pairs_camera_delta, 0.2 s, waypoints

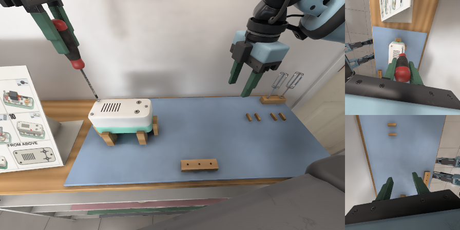R 185 -81 369, 0 67 74, 26 71 -65, 52. L -235 -158 297, 1 67 74, 8 -74 66, 31. Base. Head -15 48. Camera 429, 0 -67 -74

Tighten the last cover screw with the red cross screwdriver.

R: position x=+0 y=+0 z=+0 rotation rx=+0.0 ry=-0.1 rz=+0.1 | L: position x=+0 y=+4 z=+4 rotation rx=+0.0 ry=+0.1 rz=+0.0 grip=-13
